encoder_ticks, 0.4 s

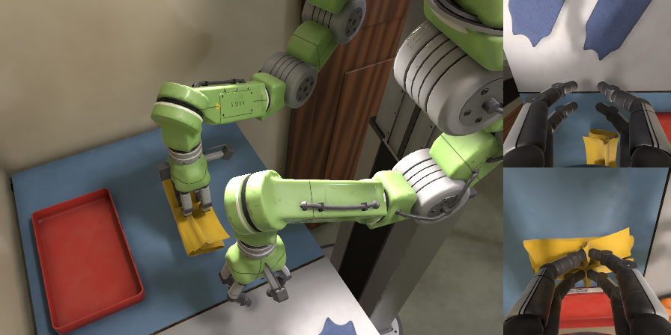R joints -32 -21 66 71 114 155 48, 405 2 106, 2 1 -100, -13 99 1, 0, tips 18 -6 147, 18 9 147, -18 5 147, -18 -10 147. L joints 2 -57 79 90 121 147 -54, 334 209 101, 0 0 -100, 99 14 0, 29, tips 19 22 146, 18 -22 147, -18 -22 147, -18 22 146. Torso joints 817. Base. Camera 443 539 820, -19 -63 -75, -96 28 1
1688,1814,2799,2858,3344,3811,2594,0,18,-6,147,18,9,147,-18,5,147,-18,-10,147,2076,1403,2946,3076,3421,3722,1432,29,19,22,146,18,-22,147,-18,-22,147,-18,22,146,817,0,0,2048

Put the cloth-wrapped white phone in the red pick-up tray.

1690,1817,2815,2843,3333,3822,2583,0,18,23,129,18,-31,121,-18,-32,119,-18,28,121,2076,1402,2945,3077,3421,3722,1433,29,19,23,147,18,-23,146,-18,-22,147,-18,22,147,817,0,0,2048
